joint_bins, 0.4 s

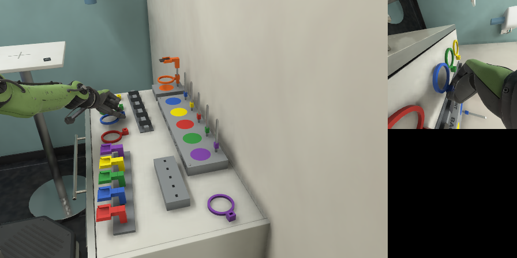R joints -34 43 106 -14 -19, 379 -386 28, 53 -52 -67, 70 71 0, 5, tips 15 32 124, 16 60 125, 7 44 68, -10 40 59. Torso joints 859. Base. Camera -359 -1097 602, 73 41 -54, 49 -87 0

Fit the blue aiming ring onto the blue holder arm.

127 130 129 127 130 0 128 129 128 128 128 128 128 128 126 128 128 127 132 128 128 128
